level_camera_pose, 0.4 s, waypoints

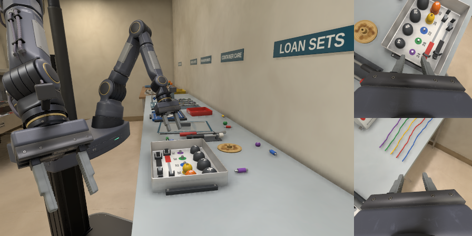R -173 194 294, 44 79 -44, -71 0 -70, 51. L -20 257 880, 30 83 -48, -86 1 -52, 43. Base. Camera 366, -1 24 97, 100 3 0
R457549323544579456429500430051 L495564470530583452414501448043 B500500500

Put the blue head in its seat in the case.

L491571487526584452411501454043
